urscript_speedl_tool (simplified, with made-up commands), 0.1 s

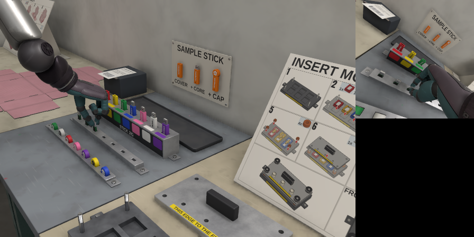R -220 402 846, 4 100 3, 83 -5 56, 0, tips 15 38 124, 17 53 126, 6 44 72, -10 40 64, -21 39 58. Base. Camera 447, 0 42 91, 100 -1 0

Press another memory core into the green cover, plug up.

speedl(in_tool([0.000, 0.005, -0.072, 0.00, 0.00, 0.00]), a=5)
rq_move(254)
set_thumb([0.000, 0.000, 0.000])
set_index([0.000, 0.000, 0.000])
set_middle([0.000, 0.001, -0.018])
set_ring([0.000, 0.000, -0.018])
set_little([0.006, 0.000, -0.017])
set_base([0.000, 0.000, 0.00])
